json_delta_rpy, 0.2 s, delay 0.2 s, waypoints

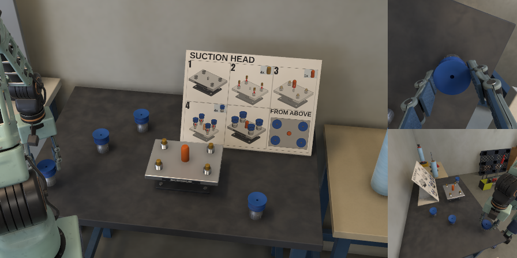R 423 -27 908, 0 0 -100, -19 98 0, 49. Base. Camera -705 -160 1930, 74 -20 -64, -26 -97 0

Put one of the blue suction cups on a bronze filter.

{"arm": {"position": {"x": -25.5, "y": -103.6, "z": 43.3}, "rotation": {"roll": 0.3, "pitch": 0.0, "yaw": 41.0}, "grip": 0.29}, "base": {"forward": 0.0, "left": -0.4, "turn_left": 0.0}}
